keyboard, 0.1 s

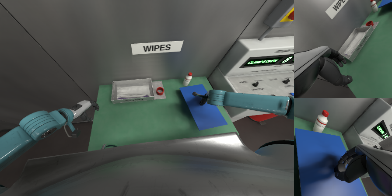R 374 573 322, 0 100 0, 67 0 74, 24, tips 15 26 124, 24 64 125, 6 65 125. L -285 489 205, 2 100 9, -23 9 -97, 40, tips 15 -19 124, 24 -75 125, 7 -75 125. Base. Head -7 58. Camera 667, 0 85 53, 100 0 0

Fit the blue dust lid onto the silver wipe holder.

R> a14 r7 q4 x15
